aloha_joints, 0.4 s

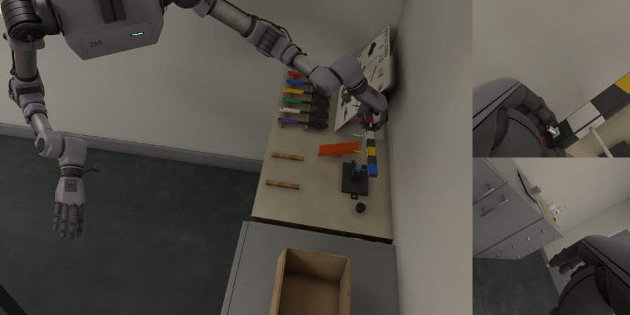R joints -30 15 125 155 42 -162, 368 -284 115, 34 -40 -85, 94 4 35, 96, tips 15 -12 123, 26 105 124, 5 106 125, -16 106 122, -40 102 103. L joints 9 51 87 20 -74 56, 481 658 250, 2 1 -100, -57 -82 -2, 18, tips 15 -32 123, 22 -64 125, 5 -64 125, -12 -43 56, -28 -40 51. Torso joints 577. Base. Camera 1227 -119 1148, -64 27 -72, 40 92 -1
[0.159, 0.891, 1.522, 0.352, -1.295, 0.975, 0.18, 0.015, -0.032, 0.123, 0.022, -0.064, 0.125, 0.005, -0.064, 0.125, -0.012, -0.043, 0.056, -0.028, -0.040, 0.051, -0.522, 0.264, 2.183, 2.704, 0.735, -2.825, 1.00, 0.015, -0.012, 0.123, 0.026, 0.105, 0.124, 0.005, 0.106, 0.125, -0.016, 0.106, 0.122, -0.040, 0.102, 0.103, 0.577, 0.000, 0.000, 0.000]

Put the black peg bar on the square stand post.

[0.153, 0.888, 1.520, 0.349, -1.281, 0.980, 0.03, 0.020, -0.068, 0.105, 0.020, -0.045, 0.118, 0.005, -0.046, 0.116, -0.012, -0.043, 0.056, -0.028, -0.040, 0.051, -0.523, 0.264, 2.183, 2.704, 0.736, -2.825, 1.00, 0.015, -0.012, 0.123, 0.026, 0.105, 0.124, 0.005, 0.106, 0.125, -0.016, 0.106, 0.122, -0.040, 0.102, 0.103, 0.577, 0.000, 0.000, 0.000]
